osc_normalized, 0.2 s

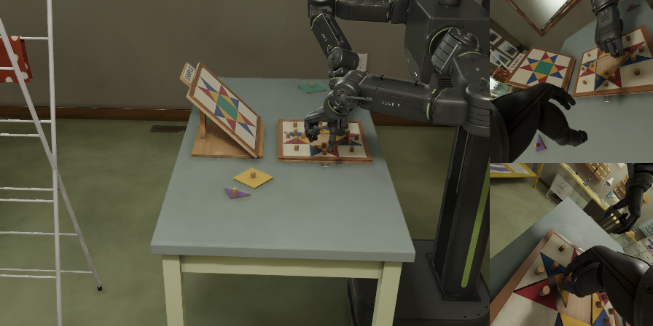R 326 81 42, 0 0 -100, 18 98 0, 6, tips 12 31 105, 20 50 105, 5 49 105, -9 34 53, -18 33 48. L 399 297 112, 0 0 -100, -64 77 0, 48, tips 12 -9 104, 20 -70 105, 6 -69 105, -9 -34 55, -19 -34 49. Base. Camera 540 1665 797, 3 -88 -48, -100 -4 0

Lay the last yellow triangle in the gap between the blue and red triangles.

[0.001, -0.013, -0.002, 0.000, 0.000, 0.000, 1.00, 0.000, 0.000, 0.000, 0.000, 0.000, 0.000, 0.000, 0.000, 0.000, 0.000, 0.000, 0.000, 0.000, 0.000, 0.000, 0.001, -0.012, 0.002, 0.000, 0.000, 0.000, -0.20, 0.000, 0.000, 0.000, 0.000, 0.000, 0.000, 0.000, 0.000, 0.000, 0.000, 0.000, 0.000, 0.000, 0.000, 0.000, 0.000, 0.000, 0.000]
